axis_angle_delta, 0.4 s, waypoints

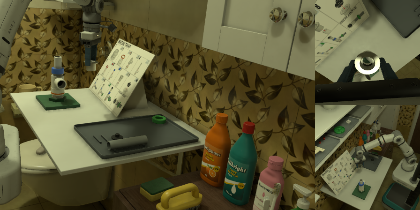R 452 429 220, 0 0 -100, -52 -86 0, 55. Base. Camera 158 -966 525, 38 87 -31, 93 -37 9

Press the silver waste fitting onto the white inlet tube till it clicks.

position: -8.9 10.9 5.5; gripper: 4.6
base: 0.0 0.0 0.0
